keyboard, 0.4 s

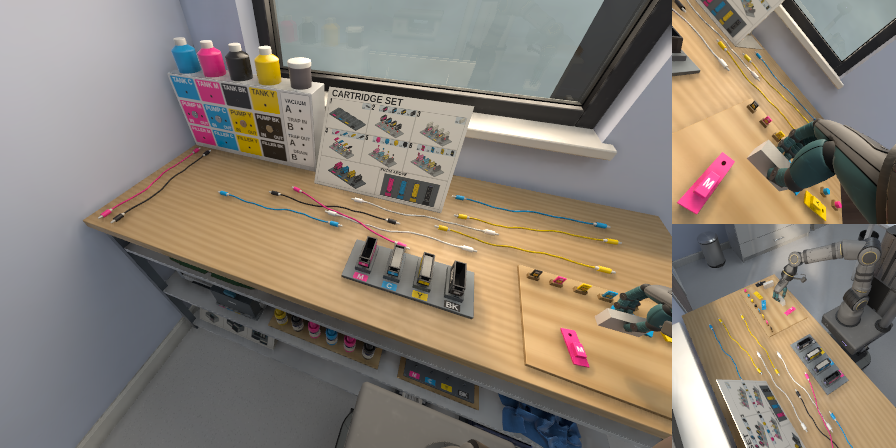R 514 450 202, 0 100 0, 33 0 95, 13, tips 13 27 104, 20 53 105, 5 53 105. Base. Camera 553, 0 72 70, 100 0 0

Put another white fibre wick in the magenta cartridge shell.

> a94 r5 w43 q21 x13
